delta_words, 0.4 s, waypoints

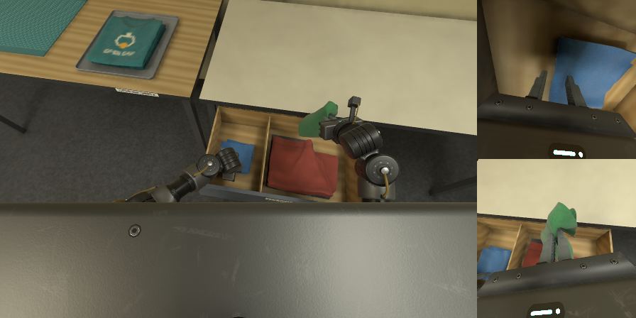R 307 589 411, 0 64 77, 98 -13 11, 7. L -27 842 320, 4 98 20, 16 -21 96, 37. Base. Head 0 66. Camera 867, 0 91 41, 100 0 0

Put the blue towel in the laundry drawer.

R right 0 tipaway 0 close 2 L up 9 near 6 tipnear 2 open 1 E501500
